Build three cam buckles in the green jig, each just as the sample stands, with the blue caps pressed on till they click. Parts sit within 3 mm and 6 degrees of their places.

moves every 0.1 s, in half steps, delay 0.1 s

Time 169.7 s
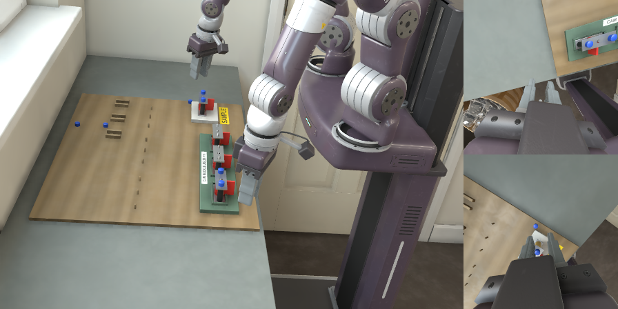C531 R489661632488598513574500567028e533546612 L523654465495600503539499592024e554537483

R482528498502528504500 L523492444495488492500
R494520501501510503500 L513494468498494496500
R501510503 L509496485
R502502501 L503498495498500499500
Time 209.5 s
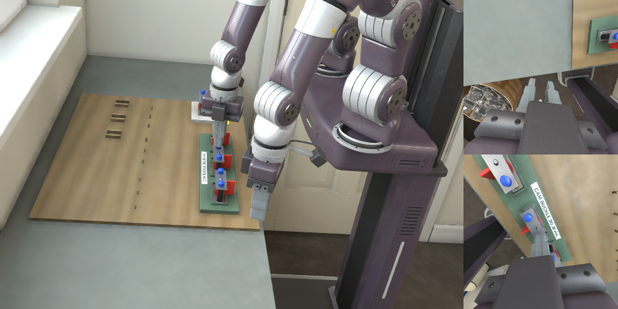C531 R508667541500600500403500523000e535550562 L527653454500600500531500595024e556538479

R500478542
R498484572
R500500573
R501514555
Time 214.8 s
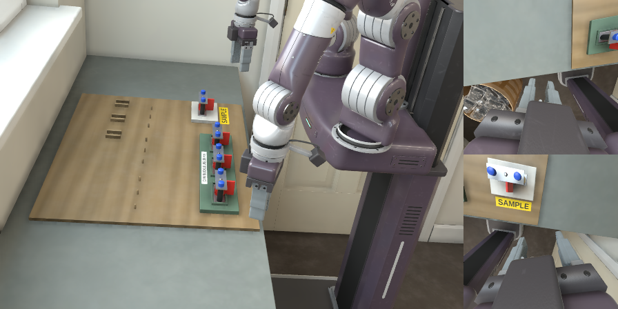C531 R522653638500600500462500593060e551536617 L527653454500600500531500595024e556538479

hold
R501498498
hold
hold
R500500500
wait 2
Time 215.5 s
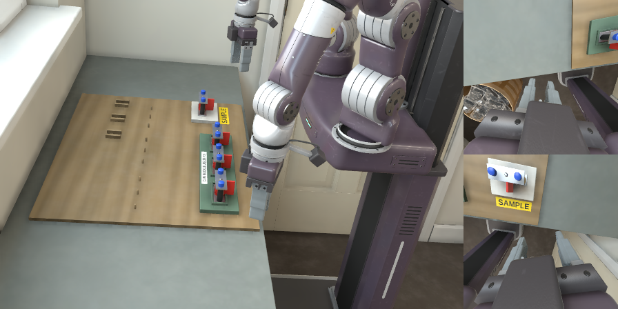C531 R522653638500600500462500593060e551536617 L527653454500600500531500595024e556538479

hold
hold
hold
hold
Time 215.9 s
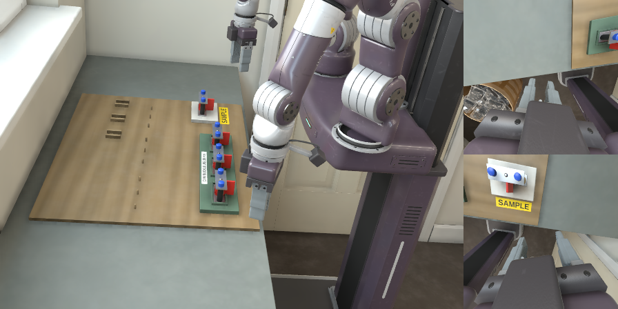C531 R521653638500600500462500593060e551536617 L527653454500600500531500595024e556538479

hold
hold
hold
hold
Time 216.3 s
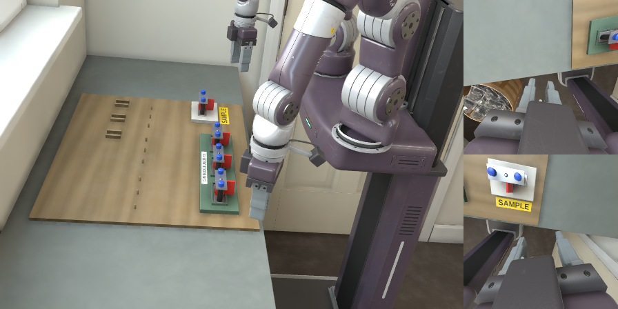C531 R521653638500600500462500593060e551536617 L527653454500600500531500595024e556538479

done
